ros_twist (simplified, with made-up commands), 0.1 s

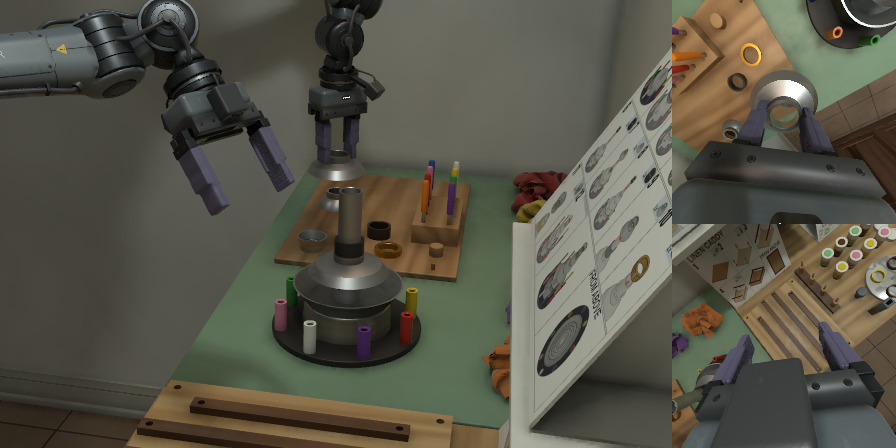R 371 -335 1197, 56 -32 -77, -50 -86 0, 94. L 368 240 1054, 1 -1 -100, -71 -70 0, 46. Camera 635 -1253 1561, -16 91 -39, 98 19 2

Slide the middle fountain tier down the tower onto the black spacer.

right_twist: {linear: {x: 0.000, y: 0.000, z: 0.000}, angular: {x: 0.00, y: 0.00, z: 0.00}}
right_gripper: {position: 0.094}
left_twist: {linear: {x: 0.070, y: -0.239, z: 0.137}, angular: {x: 0.00, y: 0.00, z: 0.00}}
left_gripper: {position: 0.036}
